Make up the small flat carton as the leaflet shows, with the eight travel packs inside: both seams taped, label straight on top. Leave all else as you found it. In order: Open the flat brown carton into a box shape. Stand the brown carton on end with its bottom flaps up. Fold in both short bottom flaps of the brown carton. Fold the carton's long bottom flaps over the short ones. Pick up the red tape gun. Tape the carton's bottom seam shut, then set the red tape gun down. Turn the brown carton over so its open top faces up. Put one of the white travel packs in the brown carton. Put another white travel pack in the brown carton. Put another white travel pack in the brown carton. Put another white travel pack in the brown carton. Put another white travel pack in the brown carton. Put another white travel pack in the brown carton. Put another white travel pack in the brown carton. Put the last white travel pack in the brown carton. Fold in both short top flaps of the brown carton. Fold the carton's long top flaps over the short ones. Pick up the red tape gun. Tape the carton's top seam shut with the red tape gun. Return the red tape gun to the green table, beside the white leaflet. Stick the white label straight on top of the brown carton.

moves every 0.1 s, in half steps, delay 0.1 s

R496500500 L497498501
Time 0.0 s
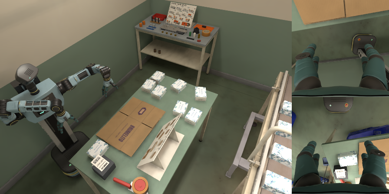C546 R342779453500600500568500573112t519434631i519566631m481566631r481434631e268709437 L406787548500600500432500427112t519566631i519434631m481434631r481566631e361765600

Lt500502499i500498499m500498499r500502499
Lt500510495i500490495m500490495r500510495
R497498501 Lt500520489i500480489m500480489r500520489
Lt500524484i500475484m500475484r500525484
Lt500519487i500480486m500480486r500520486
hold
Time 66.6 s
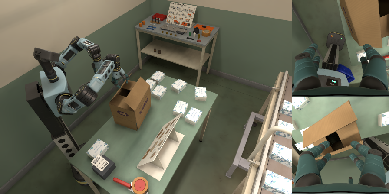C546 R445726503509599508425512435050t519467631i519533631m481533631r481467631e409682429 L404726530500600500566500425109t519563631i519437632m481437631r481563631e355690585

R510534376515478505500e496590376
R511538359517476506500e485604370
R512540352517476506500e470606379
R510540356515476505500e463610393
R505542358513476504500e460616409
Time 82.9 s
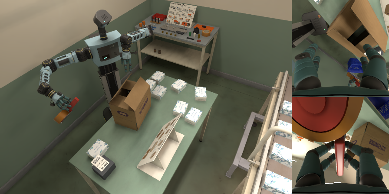C546 R354750472579551467515536592015t519483630i519514631m481514630r481483630e291726564 L451726551488599488538493408109t519563631i519437632m481437631r481563631e495690623

R628440456503508453500 L530498488498452508500e502494510
R628440456503508453500 L530498488498450508500
R628440458502508454500 L529496490498450508500
R628442460505508453500e565500440 L529496490496450507500
R631444464512506457500e573500438 L529498490496450507500
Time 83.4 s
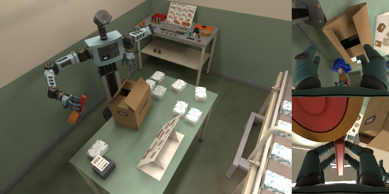C546 R377740464589528465528527592015t519483630i519514631m481514630r481483630e298725555 L456726548488598483564495424109t519563631i519437632m481437631r481563631e496689625

R634446468520504459500e580500437 L529498490496450507500
R637448471524504460500e590500439 L529498490498450508500
R639448475527502462500e593502441 L529500490498452508500
R638448476527502462500e602504445 L527510491499454506500
R640448477529500463500 L524526492497460505500
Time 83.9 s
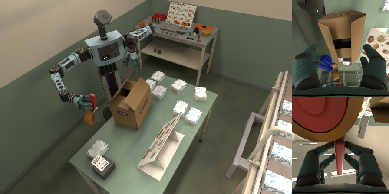C546 R406729456594505465535503594015t519483630i519514630m481514630r481483630e317725541 L463726545490597478588498453109t519563631i519437632m481437631r481563631e496688627

R640448477529500463500 L517560497498472504500
R635452479528500465500 L511586501499484502500
R598464486522502473500 L505576503
R558478495
L499518506
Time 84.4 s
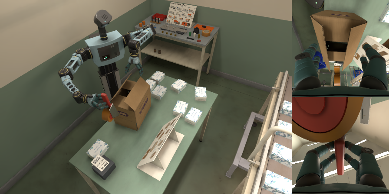C546 R429721451593491465532480592015t519483630i519514630m481514630r481483630e334727535 L466737543492597476594500467109t519563631i519437632m481437631r481563631e499691628

hold
hold
Rt500528486i500456462m500458467
hold
hold
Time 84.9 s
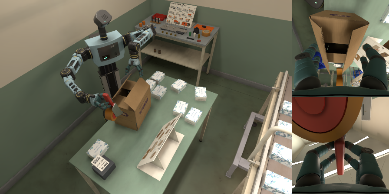C546 R431720451593489464533476591015t519483630i519514630m481514630r481483630e337727534 L465739543492597476594500467109t519563631i519437632m481437631r481563631e500692628

R502496505 L503500504
R504494506499500497500 L503500504
hold
L503498504
hold
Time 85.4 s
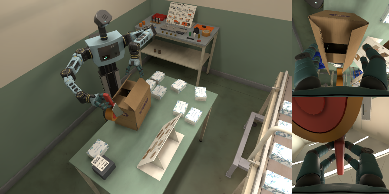C546 R432720451593488464532476591015t519483630i519514630m481514630r481483630e337727534 L466739543492597476594500467109t519563631i519437632m481437631r481563631e500692628

hold
hold
hold
R493514510503502499500 L499524506500502500500
R488532512505504498500 L498548508500504500500
R481548515508504497500 L497568510
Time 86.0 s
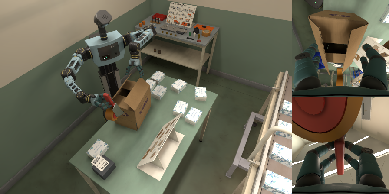C546 R432720451592488464532476591015t519483630i519514630m481514630r481483630e337728534 L466740543492597476594500467109t519563631i519437632m481437631r481563631e500693628

R478554514508506497500 L497574510500506500500
R479556516508504497500 L497576510500506500500
R477556515508506497500 L497578510500506500500
R480556514509504495500 L498578508499506502500i500501500
R481554515508504497500 L500574509e508524493
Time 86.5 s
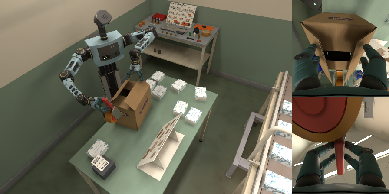C546 R427732453591489459536469588015t519483630i519514630m481514630r481483630e330736537 L465755544491597477593500463112t519563631i519435631m481437631r481563631e503699627

R488540512505504498500 L500566509498504499500i500503501
R495522511503502499500 L501558507i500505502
R506508525503500499500 L500552504t500498501i500507502
R517504542503500499500 L503548504
R525502554505500498500 L503538504i500507502
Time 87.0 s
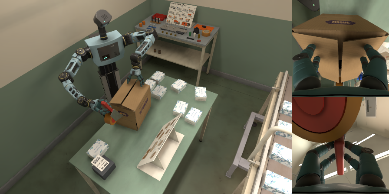C546 R426739455590489457537466586015t519483630i519514630m481514630r481483630e327739538 L465766545490597476592500462112t518564631i519435630m481437631r481563631e504702626

R526502560
R523500553504500497500 Lt501498501i500505502
R521498544504498497500i500458464
R518486531503498499500i500460466 Li500505503
R515474523503498499500 L503520504t501497501
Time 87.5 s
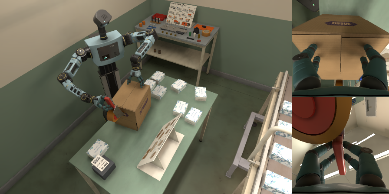C546 R429739465589489457537465586015t518479631i519510629m481514630r481483630e323743540 L465767545490597477592500461111t518564631i519437630m481437631r481563631e504702626

R513460520501498498500t501533484i500462468
R509450518501498498500 Lt501497501
R509444518500498500500
R509444518500498500500
R514452522495498502500 Li500506502
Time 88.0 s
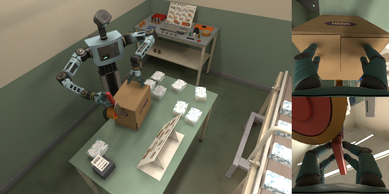C546 R430732467590489457537469587015t517478631i519509629m481514630r481483630e322738540 L465767545490597477592500461111t518563631i519436631m481437631r481563631e504702626

R515462528492498503500
R519470534487498505500 Li500507502
R519474538484498506500i500463469 Lt501497501
R521476539484500506500
R520476541483500507500
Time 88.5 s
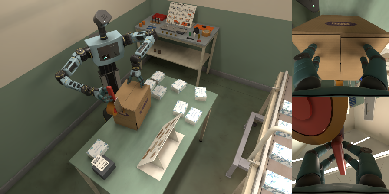C546 R432726472590488459538478590015t517479631i519509629m481514630r481483630e321736540 L465767545490597477592500461111t519563631i519436631m481437631r481563631e504702626

R520478541483500507500 Li500507503
R520482541483498507500
R522486542481498506500 Lt501497502i500508503
R522488542481498506500
R523490545481498506500
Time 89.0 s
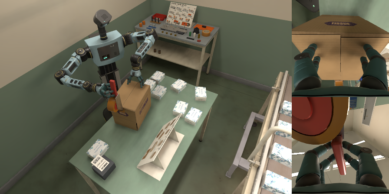C546 R436722480591488460540496592015t517479631i519510629m481514630r481483631e320736540 L465767545490597477592500461111t519563631i519436631m481437631r481563631e504702626

R521490544481498506500t502533483i499463470m499459468r499544466
R523490545480498508500
R523492545480498508500 Lt501496501
R524496543482498509500 L503520504499500502500
R524498543482498509500 Li500508503
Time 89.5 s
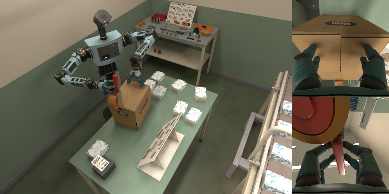C546 R439721487592488463539514591015t518479631i519510629m481514630r481483631e320736540 L465767545490597477592500461111t519564631i519436631m481437631r481563631e504702626

R522500542483500507500 L504520502t501496501
R521502544483500507500
R521504544483500507500
R523504545483498507500 Li500509502
R523506545483498507500 Lt501496501
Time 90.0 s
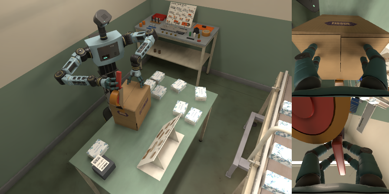C546 R442721494592488464538527588015t518479631i519510629m481514630r481483631e320736540 L465767545490597477592500461111t519563631i519436631m481437631r481563631e504702626

R524508543483498507500
R522510542486498506500 Lt501495501
R522510542488498505500i499462470m499459468r499544465
R520510541491500505500 Lt501495502
R521510544494500504500e510512498
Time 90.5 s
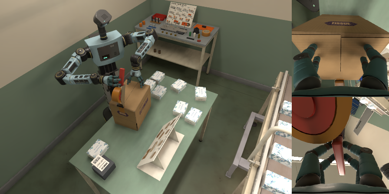C546 R445722502593488466536540584015t518480631i519511629m481514630r481483631e321737540 L465767545490597477592500461111t519564630i519436631m481437631r481563631e504702626

R525508550496500503500e512514497
R530506561498500504500 Lt501494502i500509503
R534504568499500502500
R534504568
R526504553 Li500510503
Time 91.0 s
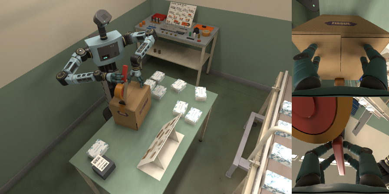C546 R450723513593489466535545582015t518480631i519511629m481514630r481483630e323739539 L465767545490597477592500461111t519564631i519436631m481437631r481563631e504702626

R516504530502498501500
Lt501494503
R505502504 Li500510504
hold
Rt501533483i499462470m499459469r499545465 Lt501493502
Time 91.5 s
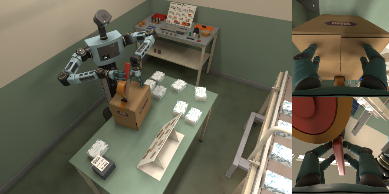C546 R452723519594489467535547581015t518480631i519511630m481514630r481483630e326740539 L465767545490597477592500461111t518564631i519437631m481437631r481563631e504702626

L504518502i500510503
L506500501
L512482499496500503500
L530476493489498508500i500511503
L549474486479498516500i500508502
L566482483472496522500t500503499i500497499
